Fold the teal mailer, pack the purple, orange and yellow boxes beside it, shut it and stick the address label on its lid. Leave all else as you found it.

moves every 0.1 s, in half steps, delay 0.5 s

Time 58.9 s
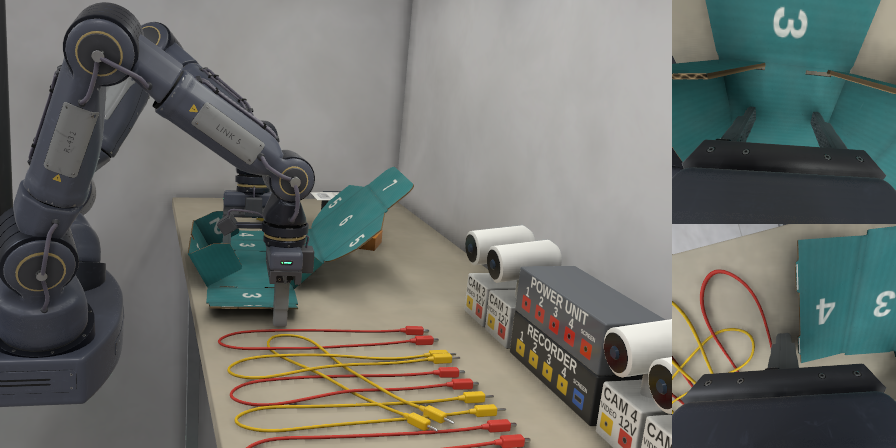C515 R490621539500600500486500599000e428518521 L469621619502599487599500515080e411527667

L494388515498500496514
L495424543496500495500
L495462572496502495509
L494492580497502498500
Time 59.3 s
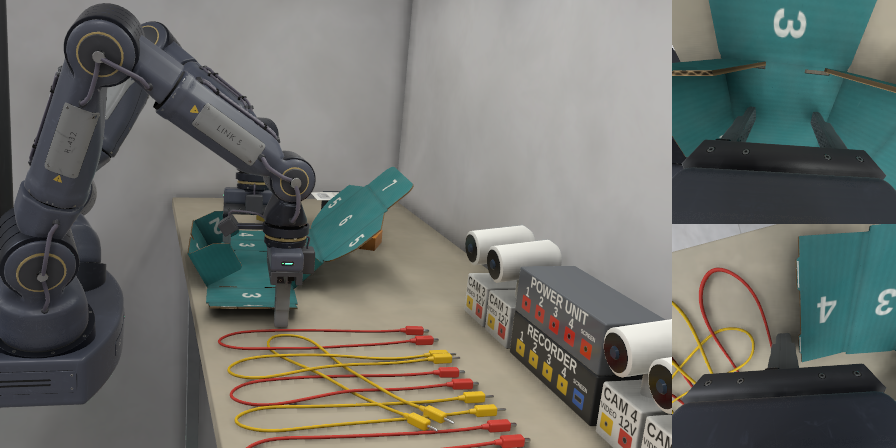C515 R490621539500600500486500599000e427519521 L469614619502599487599500515087e408526667

L493508568497500498500
L495516540499500497500
L495514514
L499514502
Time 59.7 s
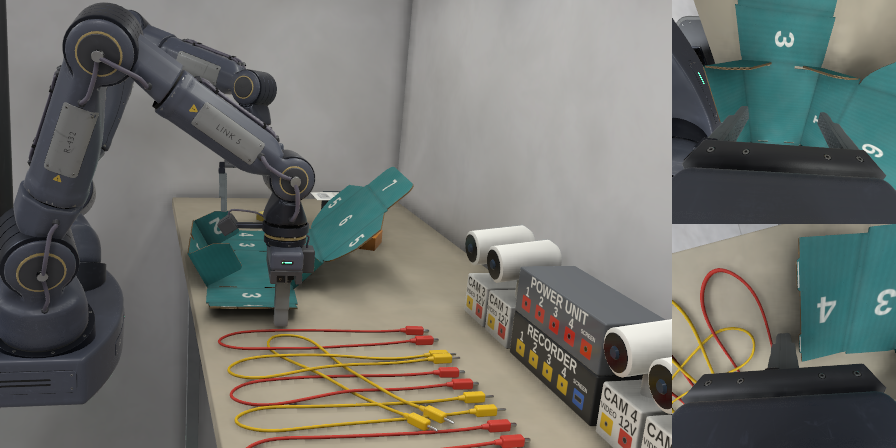C515 R490621539500600500486500599000e427518521 L469597628506599484599497515110e396522669

L498516499
L495514497499500502500
L493510496499500502490
L489512495499500504500
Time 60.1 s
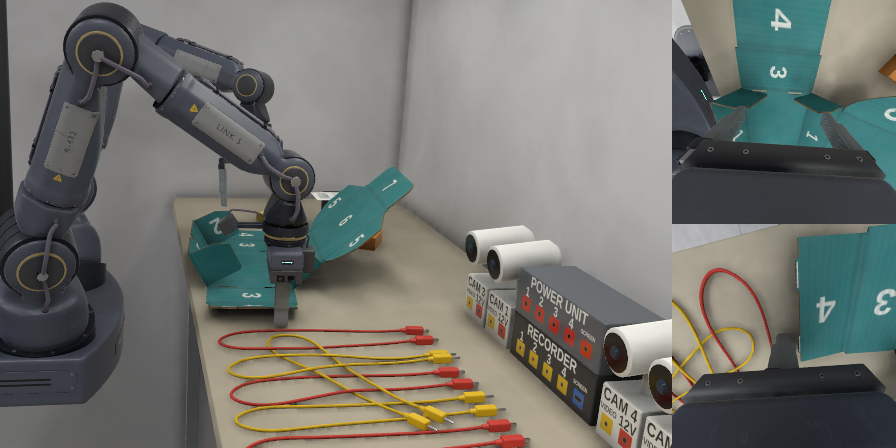C515 R490621539500600500486500599000e427518521 L468599638507598483599496514110e392521671

L484516492500500507472
L485518490
L490520490499500504460
L494520491499500504500
